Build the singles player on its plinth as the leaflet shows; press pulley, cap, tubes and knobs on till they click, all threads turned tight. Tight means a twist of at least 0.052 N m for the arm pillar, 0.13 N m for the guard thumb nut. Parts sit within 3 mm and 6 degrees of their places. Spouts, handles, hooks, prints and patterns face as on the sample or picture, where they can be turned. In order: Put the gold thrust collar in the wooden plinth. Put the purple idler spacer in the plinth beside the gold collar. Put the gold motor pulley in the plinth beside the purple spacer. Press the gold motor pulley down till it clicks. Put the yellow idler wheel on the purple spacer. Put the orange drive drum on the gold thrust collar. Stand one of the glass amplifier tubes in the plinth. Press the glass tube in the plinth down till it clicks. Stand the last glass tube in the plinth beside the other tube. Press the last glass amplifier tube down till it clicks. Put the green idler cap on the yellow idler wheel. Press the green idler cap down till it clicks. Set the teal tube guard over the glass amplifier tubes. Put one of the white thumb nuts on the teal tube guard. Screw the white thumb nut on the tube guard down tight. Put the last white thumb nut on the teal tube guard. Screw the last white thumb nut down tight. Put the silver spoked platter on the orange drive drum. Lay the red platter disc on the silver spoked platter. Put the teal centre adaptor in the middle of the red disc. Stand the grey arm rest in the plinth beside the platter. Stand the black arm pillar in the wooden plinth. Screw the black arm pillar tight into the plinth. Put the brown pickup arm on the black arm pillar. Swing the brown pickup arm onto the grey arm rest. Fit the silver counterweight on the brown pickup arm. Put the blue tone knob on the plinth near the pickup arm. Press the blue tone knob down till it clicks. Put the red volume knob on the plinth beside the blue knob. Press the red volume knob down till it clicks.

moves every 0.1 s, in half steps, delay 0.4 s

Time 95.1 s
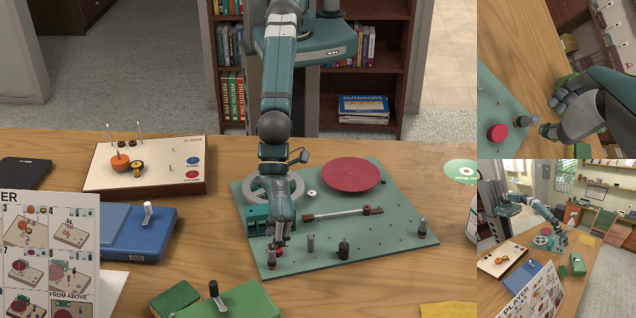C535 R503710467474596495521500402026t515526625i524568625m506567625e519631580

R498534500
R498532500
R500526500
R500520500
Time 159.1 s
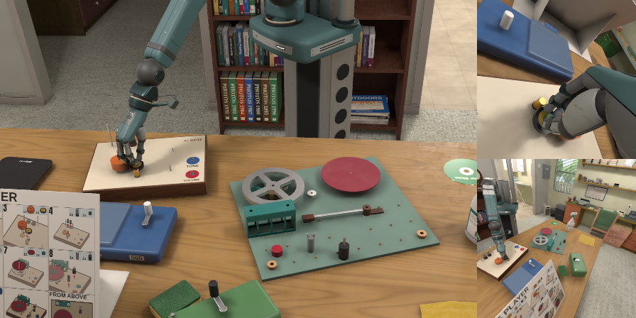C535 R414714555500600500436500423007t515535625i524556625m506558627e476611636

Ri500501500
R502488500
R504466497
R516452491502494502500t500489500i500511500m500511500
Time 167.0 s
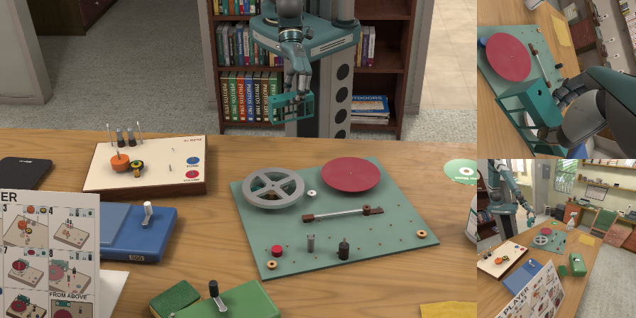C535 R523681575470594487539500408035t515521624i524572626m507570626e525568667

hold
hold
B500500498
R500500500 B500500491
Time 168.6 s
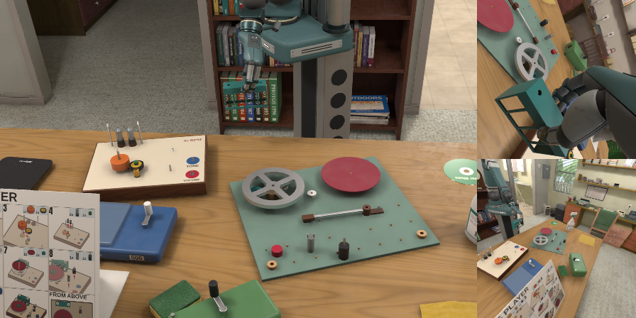C535 R486680592467594498509500400035t515521624i524572626m507570626e517566681

B500500421
B500500425
B500500429
B500500435
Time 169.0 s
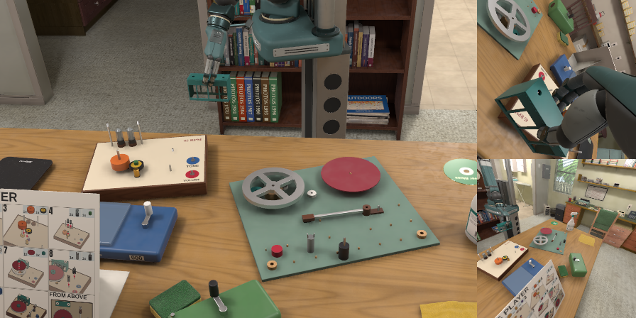C535 R463680606467594505487500401035t515521624i524572626m507570626e513566685

B500500442
R500498500 B500500449
B500500458
R502498500 B500500467
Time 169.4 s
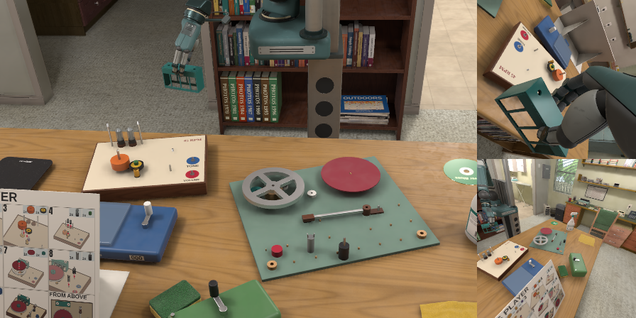C535 R443680625469594512466500406035t515521624i524572626m507570626e509566691

B500500477
B500500488
R500498500 B502500499
B508500509
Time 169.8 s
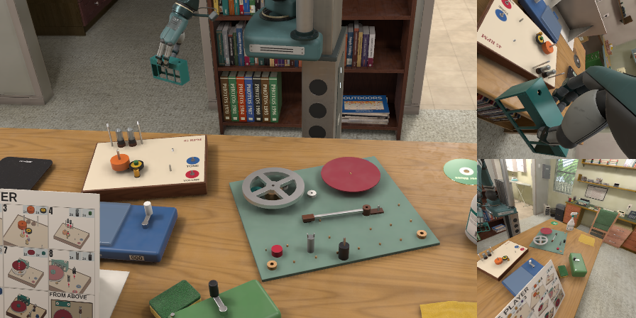C535 R433680639471594516452500412035t515521624i524572626m507570626e507566696

R500500500 B518500520
R498500500 B529501532
B539501543
R500498498 B547502551
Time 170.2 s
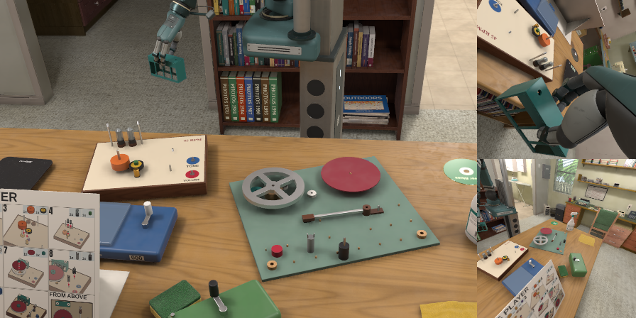C535 R431679642472594517450500413035t515521624i524572626m507570626e506566697

B554503558
B560504564
B564504567
Rt502513497 B566504570
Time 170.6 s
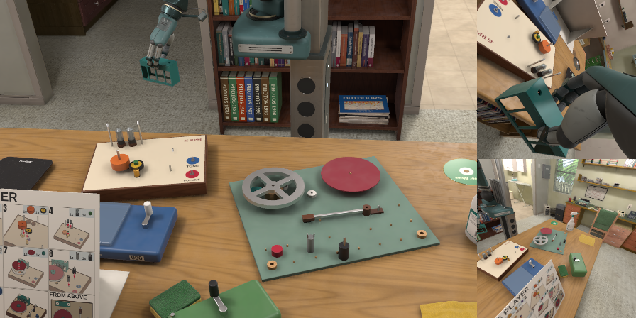C535 R423679634470595513461500408035t515521624i524572626m507570626e492566698

B567504571
B567505571
B565504569
B561504564
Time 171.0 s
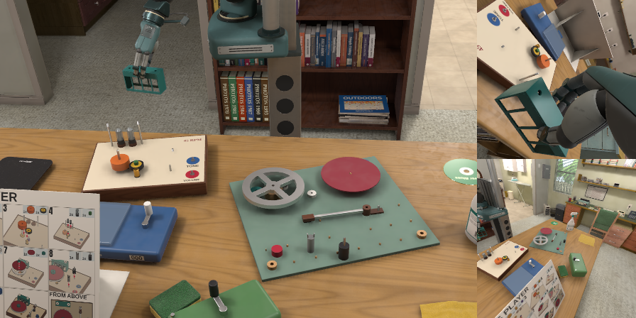C535 R415679620468595507478500402035t515521624i524572626m507570626e474566696

B555503558
B549503551
B541502542
B532502533
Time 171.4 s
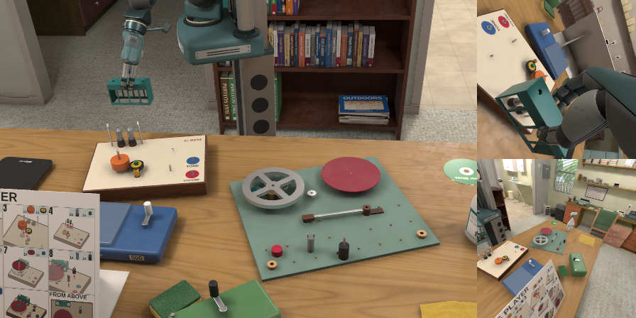C535 R407680602467595501499500400035t516521624i524572626m507570626e449566689

B522501523
R502498502 B512501511
R500498502
hold
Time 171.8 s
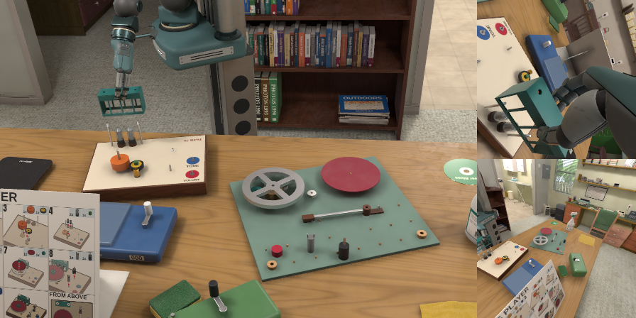C535 R404680589468595496514500401035t516521624i524572626m507570626e431566680

R500498502
hold
hold
R497508505 B500500500
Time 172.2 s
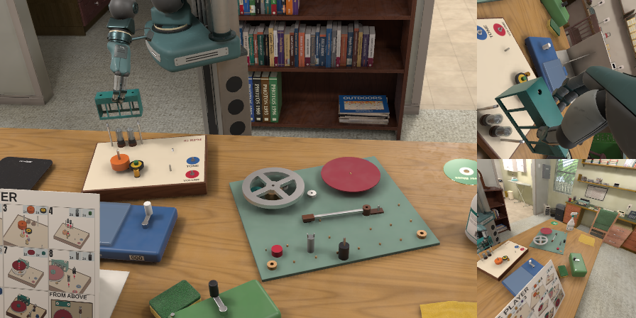C535 R403680586468595495517500401035t516521624i524572626m507570626e426566677

R496518509500500502500
R496522509
R495520507
hold
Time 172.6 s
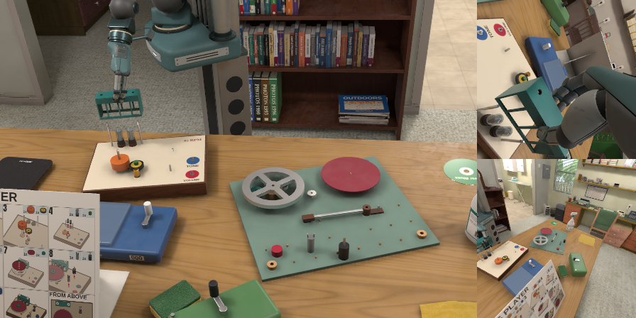C535 R403680586468594495517500401035t516521624i524572626m507570626e427566677

hold
Rt500512498m499493498
hold
R500502500
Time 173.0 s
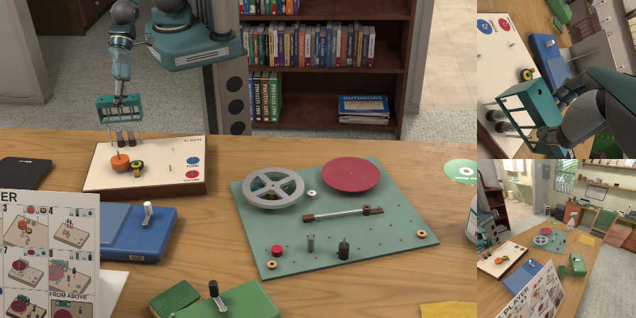C535 R402684588467594495517501401035t516521624i524572626m507570626e426567674

R500512502500498502500
R502524502498498502500
R502536500
R500542500
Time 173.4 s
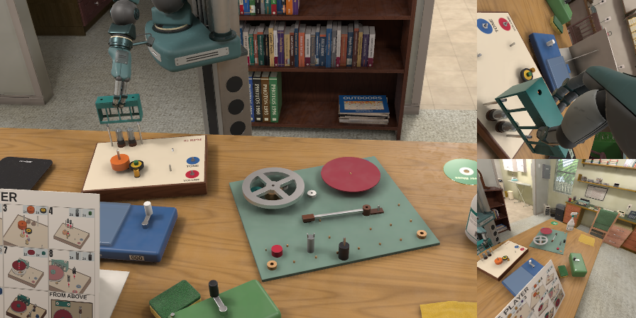C535 R402684588467594495517501401035t516521624i524571626m506569626e426567674

R498546502
R498546502
R500542500
R500536500
